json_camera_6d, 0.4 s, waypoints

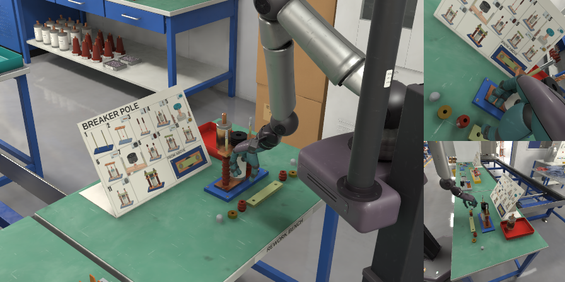R 97 101 1566, -1 88 48, -76 -31 57, 37, tips 15 21 125, 24 74 126, 6 73 125, -10 40 66, -22 39 60. Camera 1756, 1 -88 -48
{"arm": {"position": [0.097, 0.101, 1.566], "rotation": [-0.650, 0.358, -0.671, -0.760, -0.313, 0.569], "gripper": 0.037, "thumb": [0.015, 0.021, 0.125], "index": [0.024, 0.074, 0.126], "middle": [0.006, 0.073, 0.125], "ring": [-0.010, 0.040, 0.066], "little": [-0.022, 0.039, 0.060]}}

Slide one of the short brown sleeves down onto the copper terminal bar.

{"arm": {"position": [0.092, 0.165, 1.582], "rotation": [-0.649, 0.362, -0.669, -0.760, -0.318, 0.567], "gripper": 0.039, "thumb": [0.015, 0.020, 0.125], "index": [0.024, 0.074, 0.126], "middle": [0.006, 0.074, 0.126], "ring": [-0.010, 0.040, 0.066], "little": [-0.021, 0.039, 0.059]}}
